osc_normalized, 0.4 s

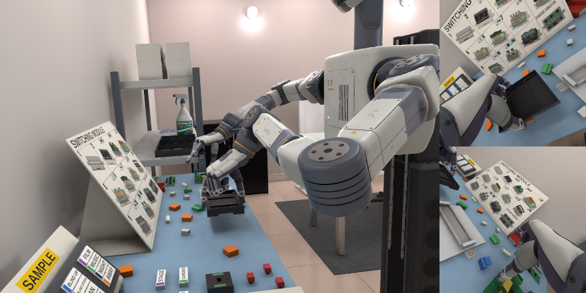R 508 -302 80, 37 22 -90, 78 45 43, 72, tips 15 -12 123, 16 105 124, 6 44 74, -10 40 66, -21 39 60. L 474 67 67, 0 0 -100, -100 1 0, 58, tips 15 3 125, 16 -95 126, 6 -44 67, -10 -40 59, -21 -40 53. Base. Camera 560 860 351, -11 -98 -18, -99 12 -6

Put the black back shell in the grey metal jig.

[0.000, 0.000, 0.000, 0.000, 0.000, 0.000, -0.49, 0.000, 0.000, 0.000, 0.000, 0.000, 0.000, 0.000, 0.000, 0.000, 0.000, 0.000, 0.000, 0.000, 0.000, 0.000, -0.021, -0.587, 0.101, 0.000, 0.000, 0.000, 0.11, 0.000, 0.000, 0.000, 0.000, 0.000, 0.000, 0.000, 0.000, -0.020, 0.001, -0.005, -0.011, -0.004, -0.008, -0.013, 0.000, 0.000, 0.000]
